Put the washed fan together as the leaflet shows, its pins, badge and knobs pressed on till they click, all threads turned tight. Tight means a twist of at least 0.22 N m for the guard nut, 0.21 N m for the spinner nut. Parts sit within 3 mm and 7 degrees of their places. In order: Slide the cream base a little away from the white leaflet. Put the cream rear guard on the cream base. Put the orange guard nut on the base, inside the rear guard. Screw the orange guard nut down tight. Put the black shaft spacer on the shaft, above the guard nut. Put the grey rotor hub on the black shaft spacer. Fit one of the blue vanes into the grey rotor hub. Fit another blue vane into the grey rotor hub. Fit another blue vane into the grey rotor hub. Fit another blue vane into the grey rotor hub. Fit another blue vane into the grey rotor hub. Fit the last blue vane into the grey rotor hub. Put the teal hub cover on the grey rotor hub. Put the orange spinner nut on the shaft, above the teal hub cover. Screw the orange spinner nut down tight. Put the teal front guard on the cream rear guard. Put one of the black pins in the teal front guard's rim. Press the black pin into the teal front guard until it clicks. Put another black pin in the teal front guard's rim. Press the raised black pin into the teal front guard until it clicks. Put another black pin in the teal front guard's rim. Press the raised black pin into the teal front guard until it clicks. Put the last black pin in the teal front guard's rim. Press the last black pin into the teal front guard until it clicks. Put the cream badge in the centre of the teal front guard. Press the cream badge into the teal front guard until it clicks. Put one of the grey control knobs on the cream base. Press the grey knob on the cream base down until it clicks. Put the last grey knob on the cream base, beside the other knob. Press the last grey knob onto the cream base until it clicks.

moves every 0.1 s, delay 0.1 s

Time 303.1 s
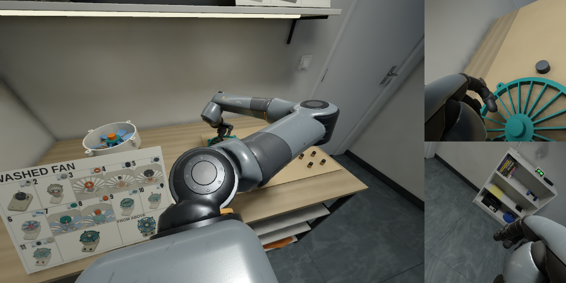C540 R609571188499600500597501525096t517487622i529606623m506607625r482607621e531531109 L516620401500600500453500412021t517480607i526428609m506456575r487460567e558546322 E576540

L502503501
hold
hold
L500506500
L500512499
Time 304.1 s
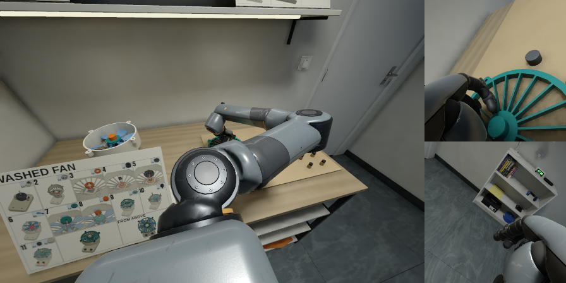C540 R609571188499600500597501525096t517487622i529606623m506607625r482607621e531531108 L518631401500600500453500412021t517480607i526428609m506456575r487460567e557551323 E576540

hold
hold
Lt500497500i500502500
Lt500495500i500505500
hold
Li500505500
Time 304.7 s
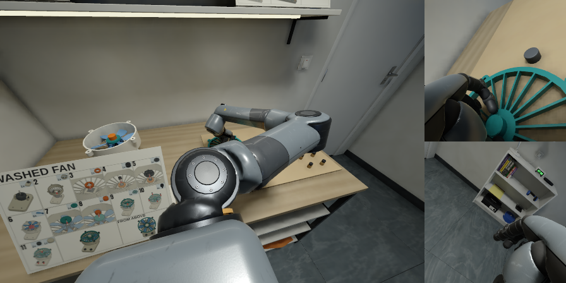C540 R609571188499600500597501525096t517487622i529606623m506607625r482607621e531531108 L518632401500600500453500412016t517476608i526432609m506456575r487460567e557551323 E576540

Lt500503500i500505500
Li500505500
Lt500501500i500501500
Lt500497499i500501499m500500499r500500499
Lt500494499i500503498m500500497r500500497
Lt501494499
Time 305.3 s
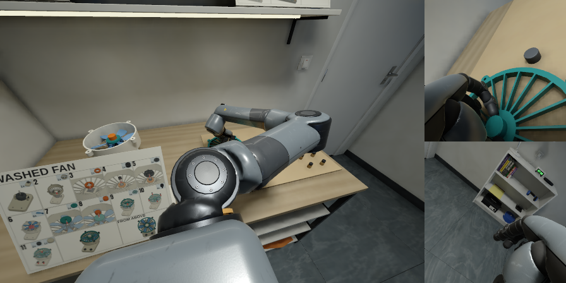C540 R609571188499600500597501525096t517487622i529606623m506607625r482607621e531531108 L518632401500600500453500412014t517477607i526436608m506456574r487460566e557551323 E576540

Lt500494499i499506498m500500497r500500497
Lm500500497r500500497
Lt500494499m500500497r500500497
Lt501495498m500500497r500500497
Lm500500497r500500497
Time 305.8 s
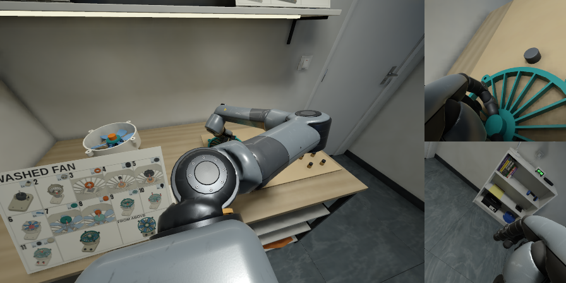C540 R609571188499600500597501525096t517487622i529606623m506607625r482607621e531531109 L518632401500600500453500412011t517474608i526436609m506456569r487460561e557551323 E576540

L500499500
L499492500m500500497r500499498
L497483500
L487474499500498500500
L474467498500496500500m500499498r500499499
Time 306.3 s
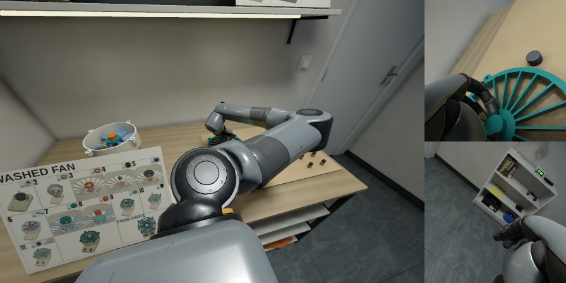C540 R609571188499600500597501525096t517487622i529606623m506607625r482607621e531531108 L517627401500600500453500412011t517474608i526436609m506456565r487459558e557548323 E576540

L460463498500491500500e490483513
L450463498500485499500
L446466497500479500500
L445468496499475500500
L446471495500473500500
